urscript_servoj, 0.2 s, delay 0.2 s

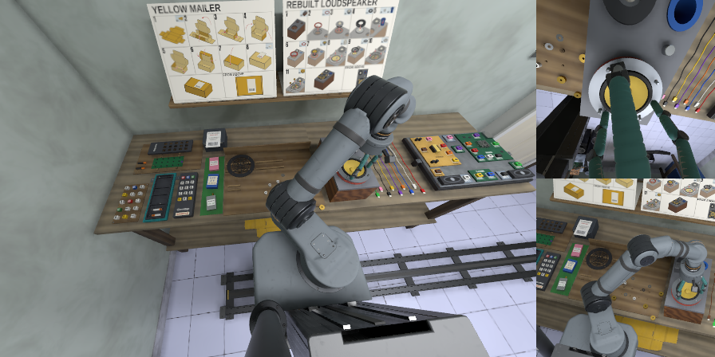R joints -32 88 37 89 -17 64 -133, 421 -258 975, 0 0 -100, 86 -52 0, 107. Torso joints 793. Base. Camera 9 161 1612, 52 -5 -85, -10 -100 0
servoj([-0.5584, 1.5443, 0.6441, 1.5513, -0.2967, 1.1093, -2.3153])
rq_move(42)
set_torso([0.793])
set_base([0.000, 0.000, 0.0000])

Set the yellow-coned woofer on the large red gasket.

servoj([-0.5677, 1.5537, 0.6607, 1.5614, -0.2865, 1.0761, -2.3059])
rq_move(65)
set_base([0.000, 0.000, 0.0001])
